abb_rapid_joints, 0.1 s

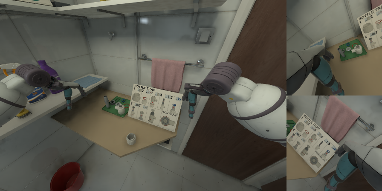R joints 80 48 -43 127 -132 101 -124, 654 -183 301, 0 0 -100, 100 0 0, 119, tips 21 -14 152, 30 130 154, 6 130 155. L joints 39 70 2 113 64 -77 21, 650 513 273, 0 0 -100, -100 0 0, 119, tips 21 13 152, 30 -130 154, 6 -130 154. Torso joints 463. Base. Camera 213 11 659, 81 11 -57, 14 -99 0
T_ROB_R: MoveAbsJ [80.5,48.1,-43.2,127.3,-131.9,100.6,-124.0], vmax, fine, tool0;
T_ROB_R: g_MoveTo 119.0;
T_ROB_R: Set_thumb [21.3,-13.5,151.9];
T_ROB_R: Set_index [30.0,129.5,153.6];
T_ROB_R: Set_middle [5.7,130.2,154.5];
T_ROB_L: MoveAbsJ [38.8,69.9,1.5,112.8,63.6,-77.5,21.4], vmax, fine, tool0;
T_ROB_L: g_MoveTo 119.0;
T_ROB_L: Set_thumb [21.3,13.5,151.9];
T_ROB_L: Set_index [30.0,-129.6,153.6];
T_ROB_L: Set_middle [5.8,-130.1,154.5];
Set_torso [462.7];
Set_base [0.0,0.0,0.0];

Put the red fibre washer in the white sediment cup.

T_ROB_R: MoveAbsJ [80.6,48.0,-43.3,127.4,-131.9,100.7,-123.9], vmax, fine, tool0;
T_ROB_L: MoveAbsJ [38.5,70.0,1.9,112.8,63.7,-77.4,21.3], vmax, fine, tool0;
Set_base [4.7,-10.6,0.5];
